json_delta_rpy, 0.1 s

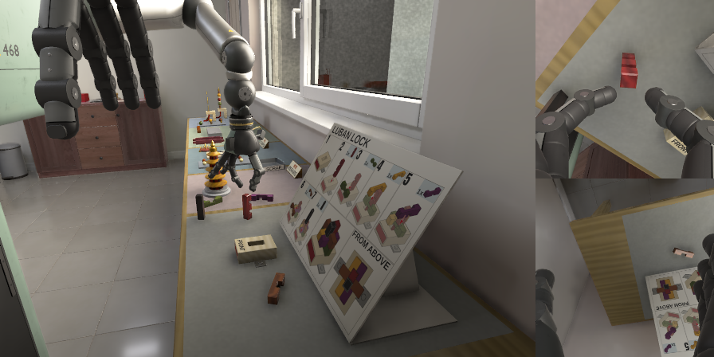R 352 -300 370, 1 1 -100, 0 100 1, 126, tips 0 -75 145, 23 74 147, 0 74 147, -23 74 147. L 468 213 103, 0 1 -100, 74 -67 -1, 25, tips 0 28 145, 23 -101 130, 0 -15 144, -23 -101 130. Base. Camera 471 -603 396, 7 94 -33, 100 -8 -3

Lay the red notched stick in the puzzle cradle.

{"left": {"grip": 0.24}}
